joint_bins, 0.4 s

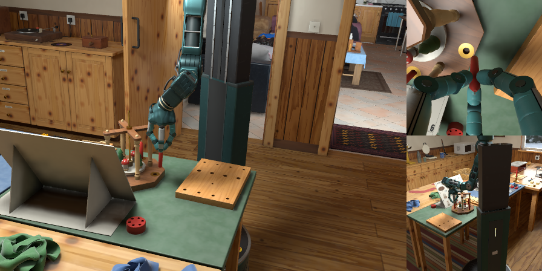R joints -45 15 82 -41 -109 -78, 385 201 916, 2 -2 -100, -40 91 -3, 8, tips 0 -11 152, 11 6 152, -12 7 151. Torso joints 835. Base. Camera 1148 1248 1502, -62 -68 -38, -75 66 5

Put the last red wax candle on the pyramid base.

135 131 109 131 139 139 0 128 127 128 128 128 128 128 128 128 128 128 128 128
